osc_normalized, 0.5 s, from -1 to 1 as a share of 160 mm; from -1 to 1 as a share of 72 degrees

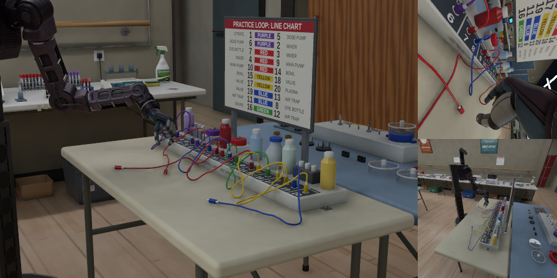R 175 -551 97, -59 -11 -80, 17 -99 2, 13, tips 12 21 105, 12 58 105, 5 36 62, -8 34 55, -18 33 50. Base. Camera -1534 -1195 526, 94 27 -22, 28 -96 0

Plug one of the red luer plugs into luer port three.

[-0.050, -0.040, -0.260, -0.017, 0.070, 0.059, 0.66, 0.000, 0.000, 0.000, 0.000, 0.000, 0.000, 0.000, 0.000, 0.000, 0.000, 0.000, 0.000, 0.000, 0.000, 0.000, 0.000, 0.000, 0.000]
